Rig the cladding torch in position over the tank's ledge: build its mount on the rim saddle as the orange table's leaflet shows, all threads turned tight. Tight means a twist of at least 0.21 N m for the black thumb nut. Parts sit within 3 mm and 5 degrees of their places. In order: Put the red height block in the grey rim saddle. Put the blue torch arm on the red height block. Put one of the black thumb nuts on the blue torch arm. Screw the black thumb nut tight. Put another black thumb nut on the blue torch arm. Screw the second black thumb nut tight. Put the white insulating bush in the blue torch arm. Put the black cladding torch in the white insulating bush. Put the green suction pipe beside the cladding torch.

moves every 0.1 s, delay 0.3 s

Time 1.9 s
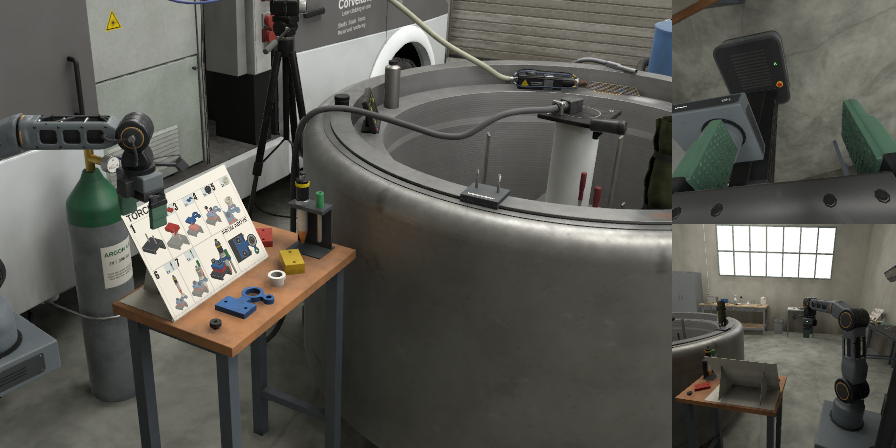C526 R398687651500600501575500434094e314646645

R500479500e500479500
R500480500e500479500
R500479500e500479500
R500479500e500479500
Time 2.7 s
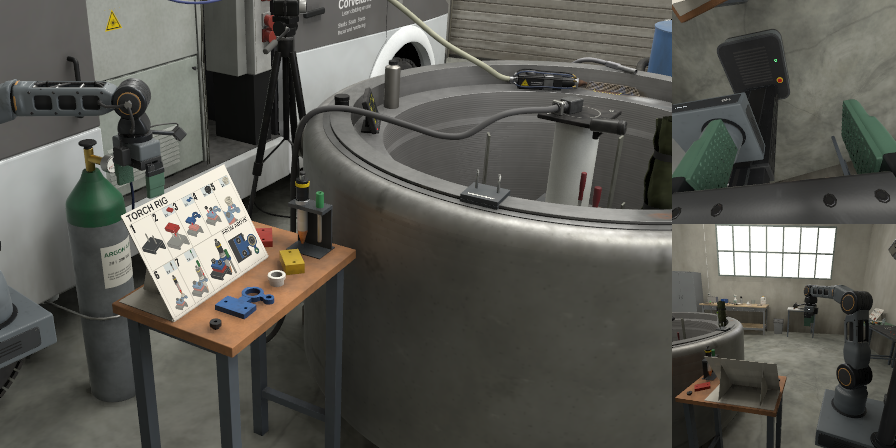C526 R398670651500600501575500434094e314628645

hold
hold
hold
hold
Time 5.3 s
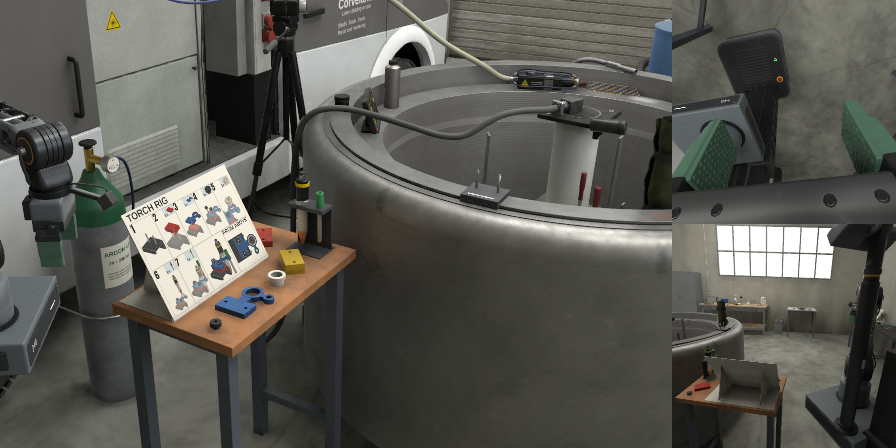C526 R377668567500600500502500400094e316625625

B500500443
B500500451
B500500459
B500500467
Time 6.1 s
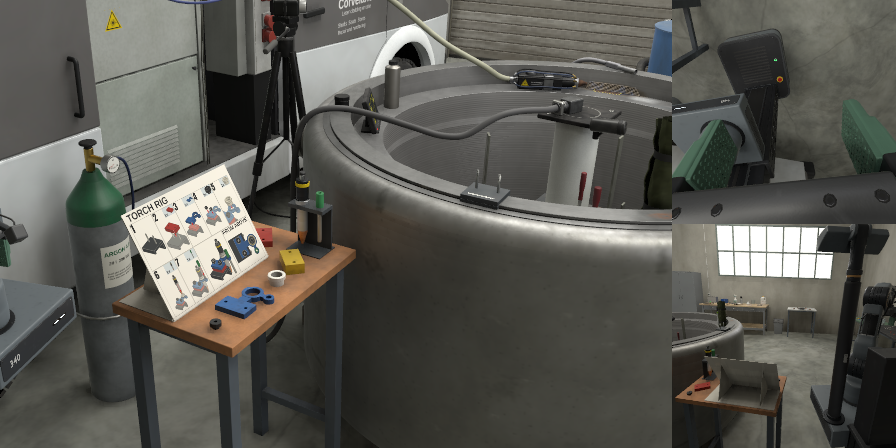C526 R354668545501600500473500404094e312625619

hold
B502500500
B507500500
B515500499
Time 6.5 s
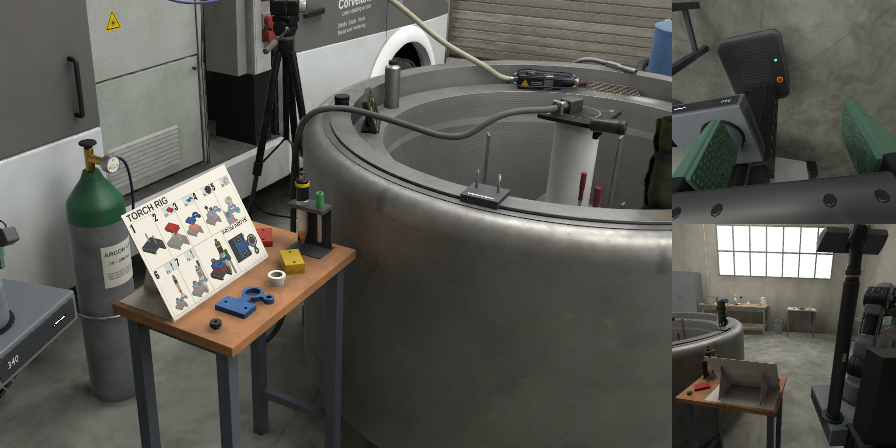C526 R353668545501600500472500404094e312625618

B523500500
B532500499
B539500500
B546500499
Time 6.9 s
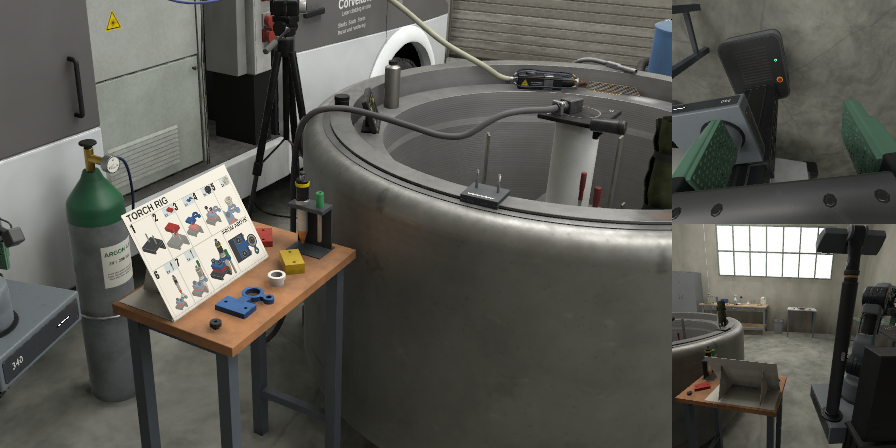C526 R358668543501600500472500404094e318625617

B552500499
B558500499
B562500499
B566500499
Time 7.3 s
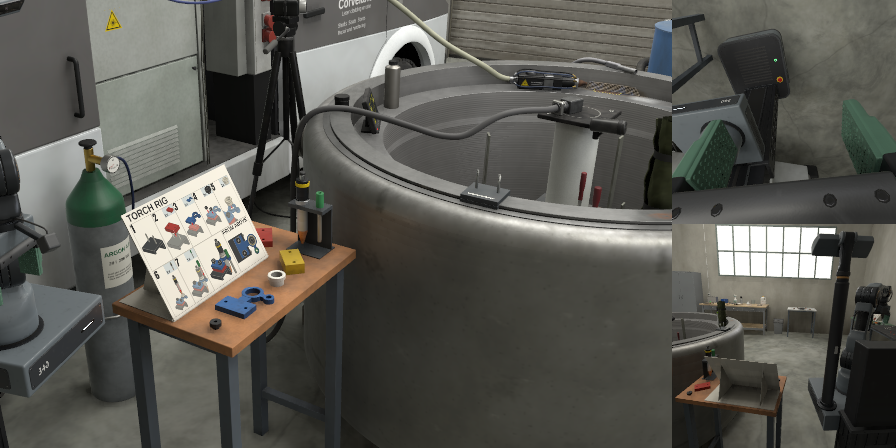C526 R379668537501600500472500404094e336625612

B569500499
B572500499
B573500499
B574500499
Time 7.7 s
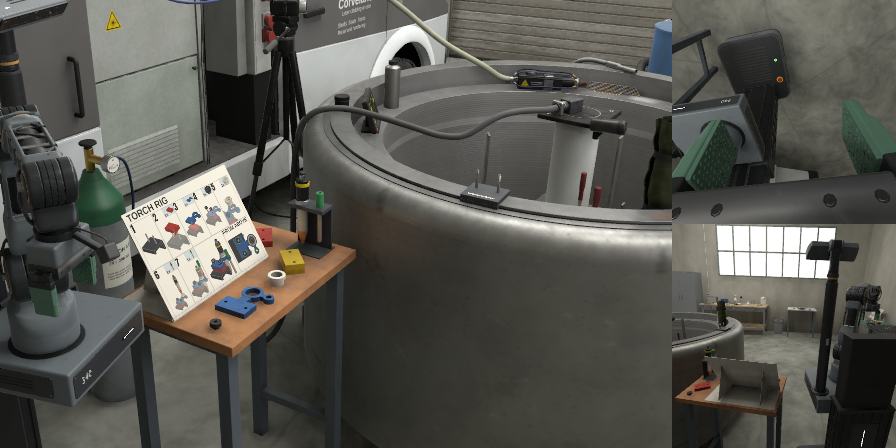C526 R402668530501600500472500404094e362625604

B573500499
B570500499
B568500499
B565500499
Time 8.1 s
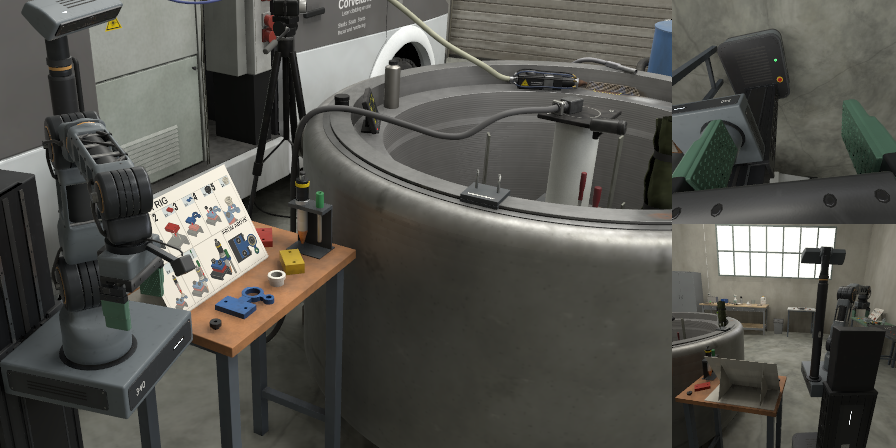C526 R432669520500600500472500404094e392625595

B561500499
B555500500
B549500500
B543500500
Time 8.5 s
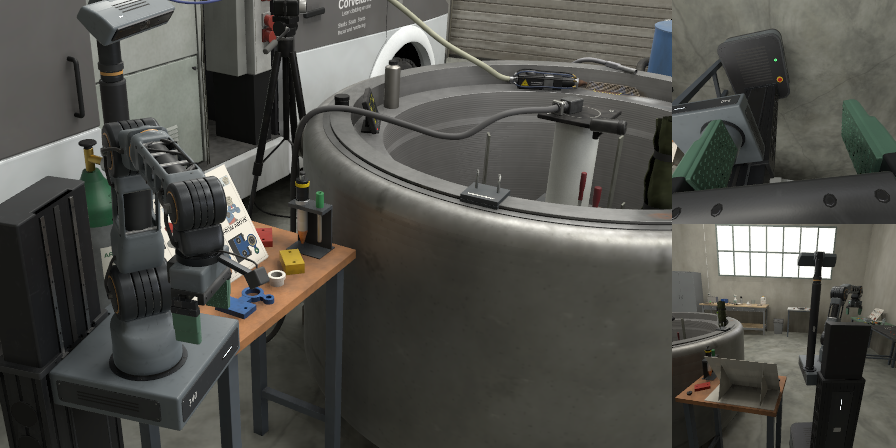C526 R459669512500600500471500404094e418625587

B536500499
B528500499
B520500500
B512500500
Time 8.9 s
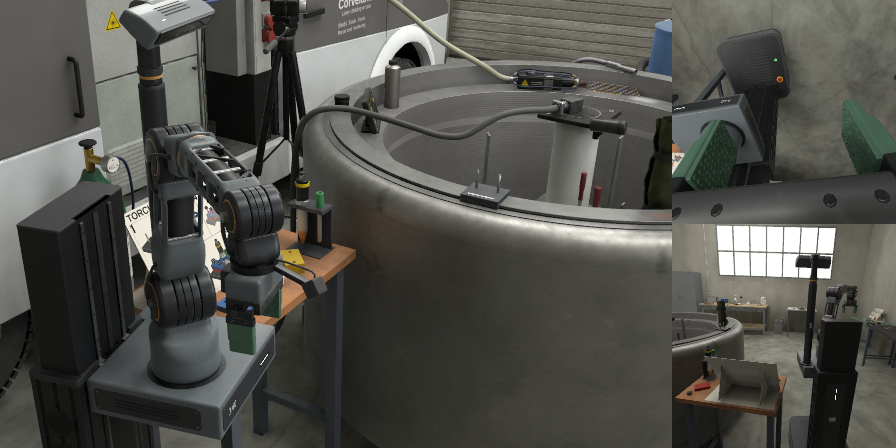C526 R478669506500600500471500404094e436625581

B506500501
B505500507
B509500517
B515501528
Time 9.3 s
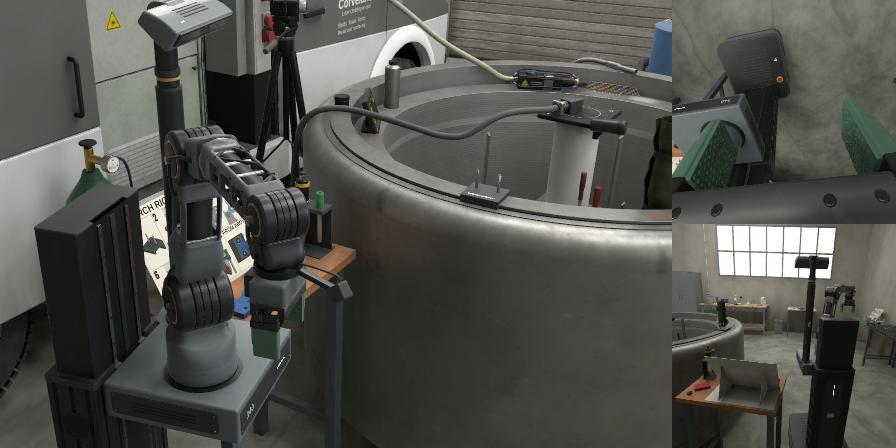C526 R482669505500600500471500404094e442625579

R502500500 B521501538
B527501547
B532502555
B537502564
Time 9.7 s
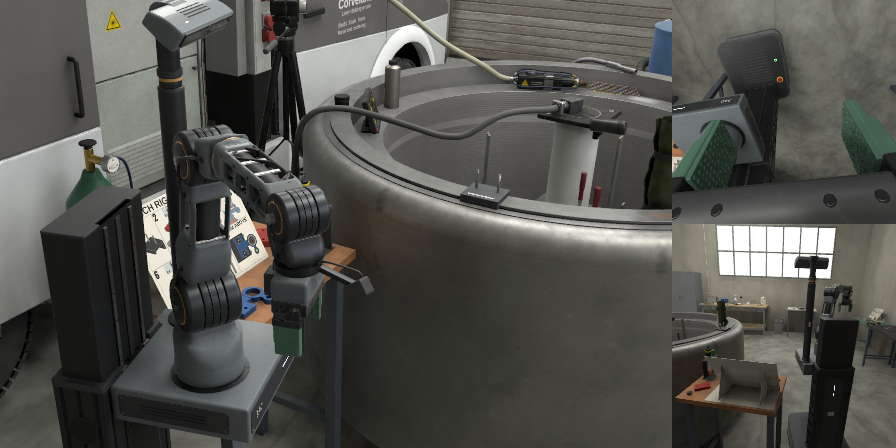C526 R494668508501600500478500402094e449625579

R502500501 B540503569
R501500501 B544503574
B546504579
B547504579
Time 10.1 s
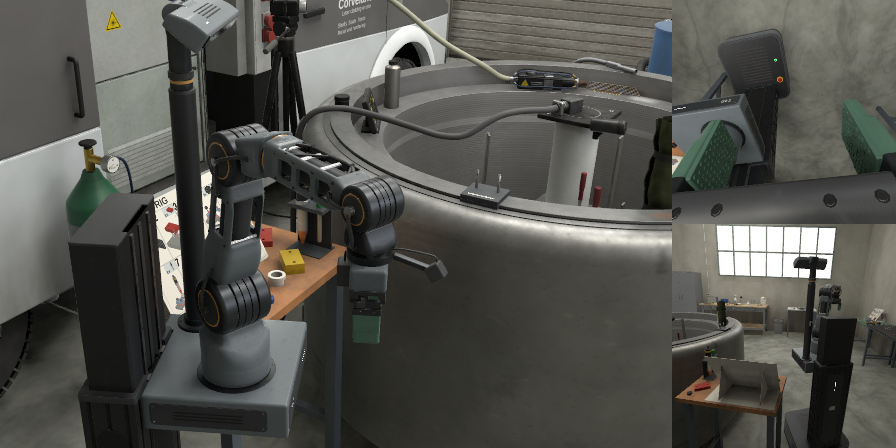C526 R527668522501600500499500400094e466625581

B548504581
B548504580
B546504579
B545503576
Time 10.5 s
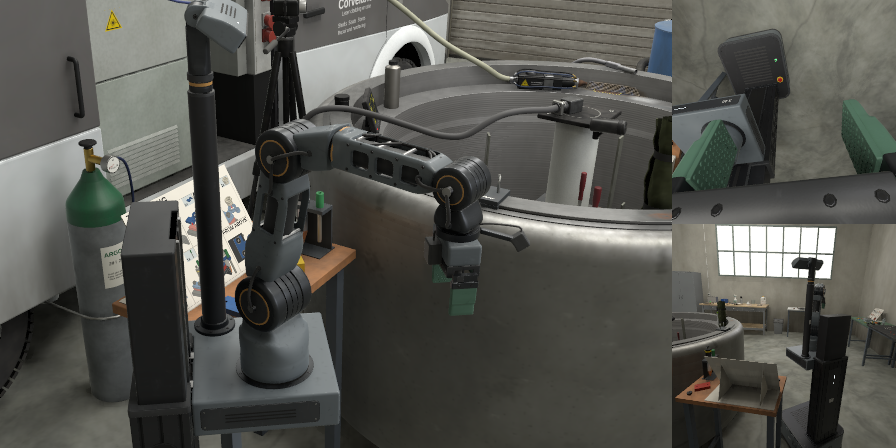C526 R558668542500600500520500402094e487625589

B543503571
B539503566
B535503561
B530502551
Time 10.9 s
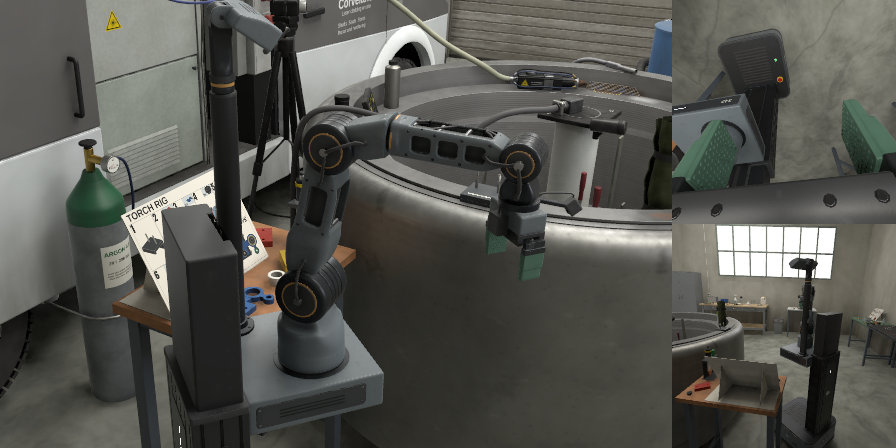C526 R585668571500600500542500409094e506625600

B525502541
R499500499 B520501532
B514501524
R500500499 B508501513
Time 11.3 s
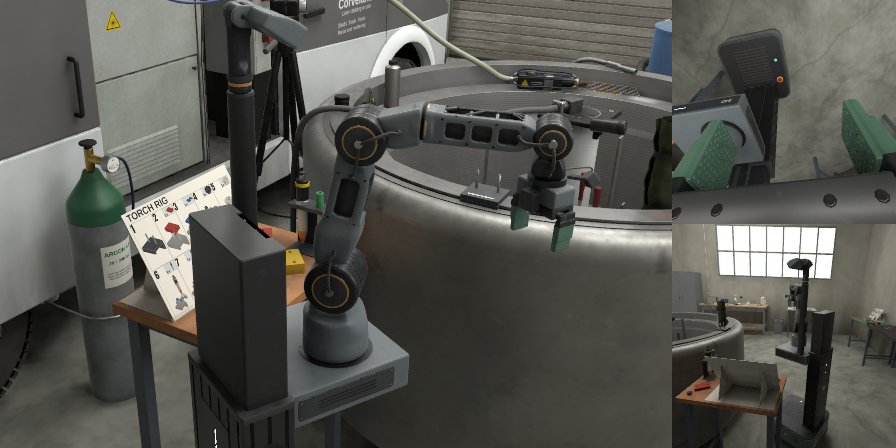C526 R601668597500600500557500418094e517625611

R499500498
hold
hold
hold
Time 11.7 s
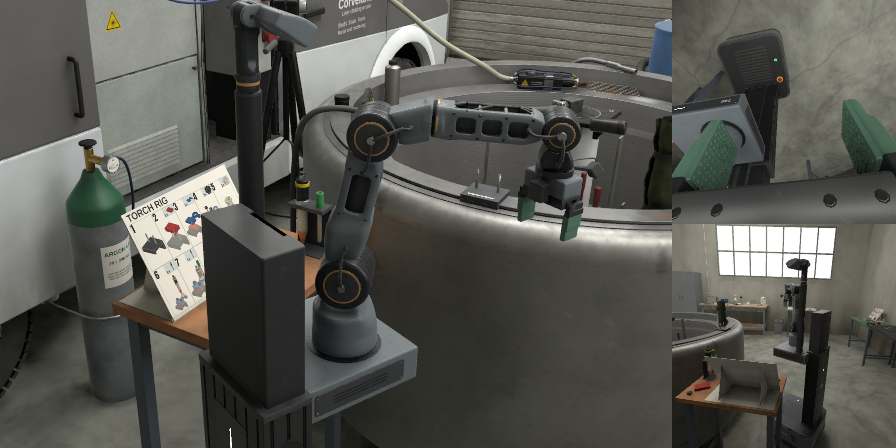C526 R603669601500600500559500419094e520625614

hold
hold
hold
hold
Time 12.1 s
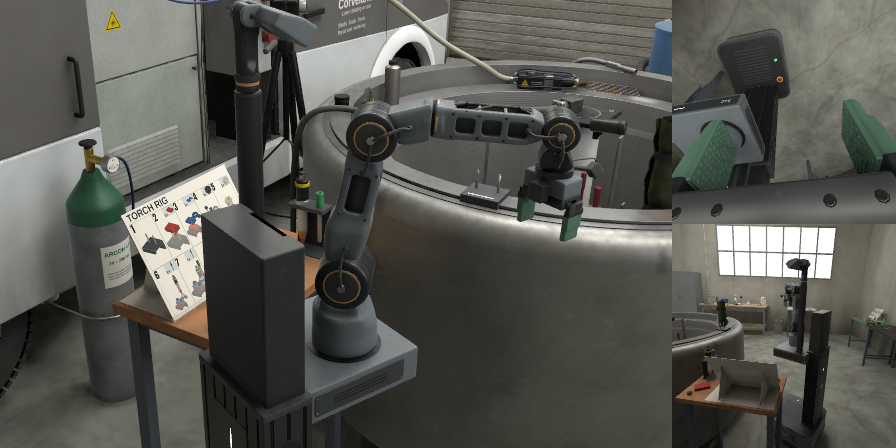C526 R603669601500600500559500419094e520625614

B501500502
B505500508
B511500518
B517500528
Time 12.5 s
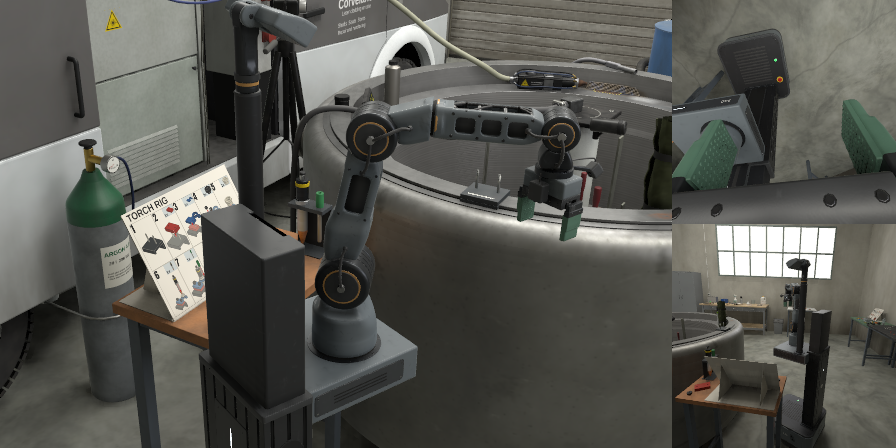C526 R603669602500600501560500420094e520625614

B522501536
R500500501 B528501544
B533501552
R501500502 B537502559
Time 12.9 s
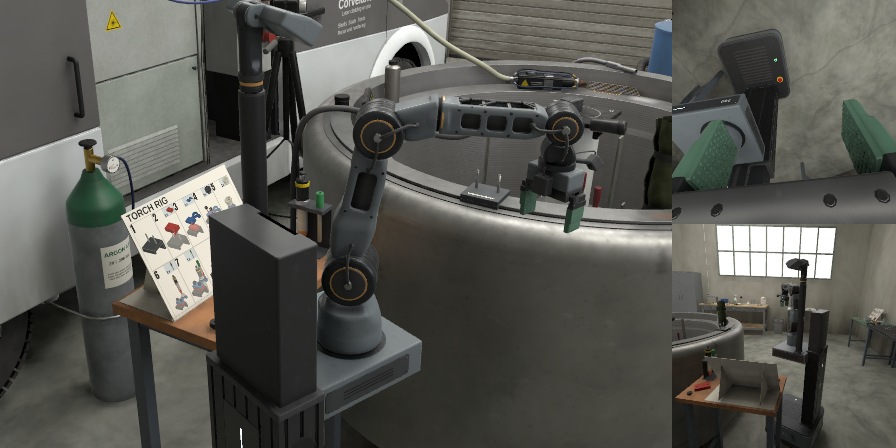C526 R608669615500600501566500425094e524625620

B540502568
B543503573
B546503578
B547503582
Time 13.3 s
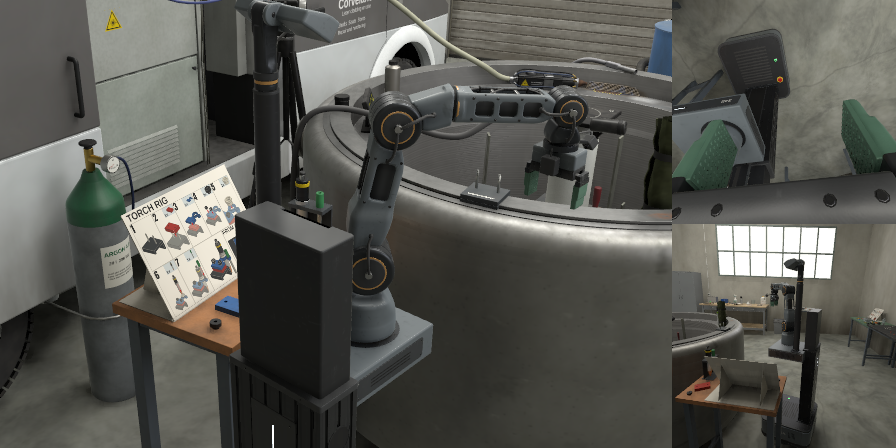C526 R617669645500600501578500438094e533625635

B548503582
B547503582
B546503580
B543503576
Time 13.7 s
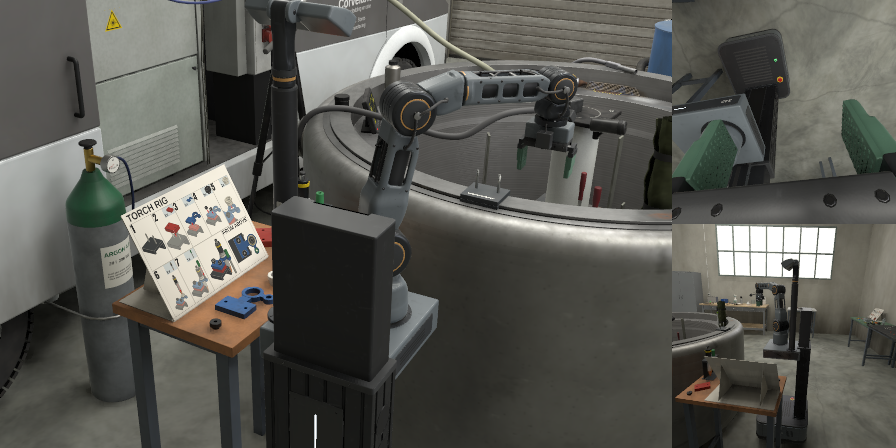C526 R619669686500600500591500458094e540625657

B542503572
B538503566
B534502558
B529502550
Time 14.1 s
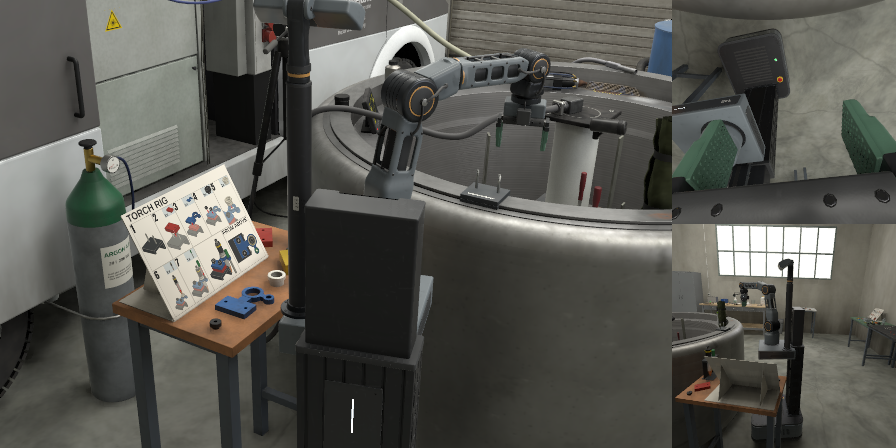C526 R612669725500600500598500480094e541625678

B524501541
B518501531
B513501521
R501500499 B506501512
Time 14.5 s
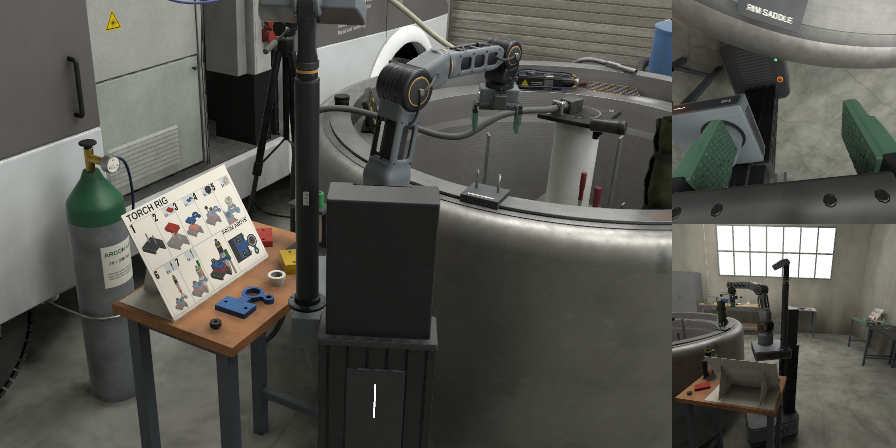C526 R602669750500600500600500495094e540625693

hold
hold
R500500499
hold
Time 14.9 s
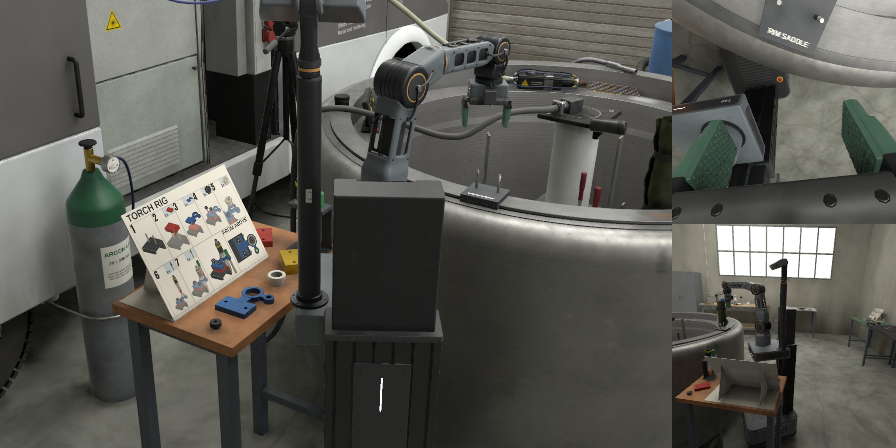C526 R599669756500600500600500499094e539625697

hold
hold
hold
hold
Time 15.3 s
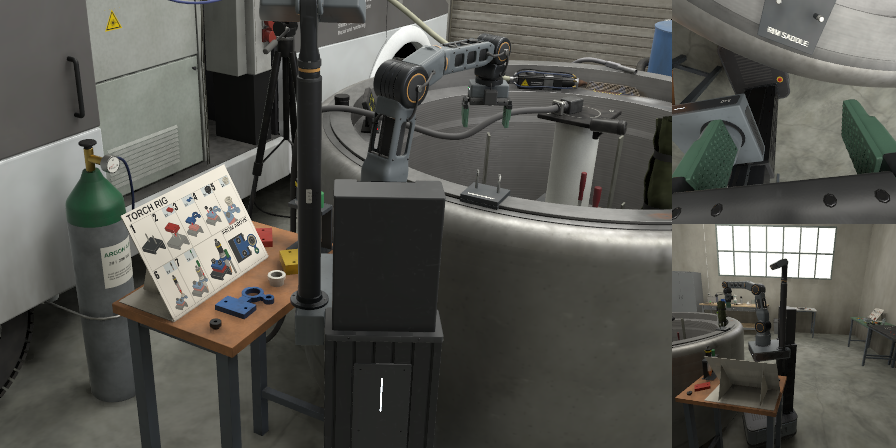C526 R599669755500600500600500499094e539625696

hold
R499487501500495500477 B500500500
R497472502500490500500
R493461505500485500500
R488457509500482500500
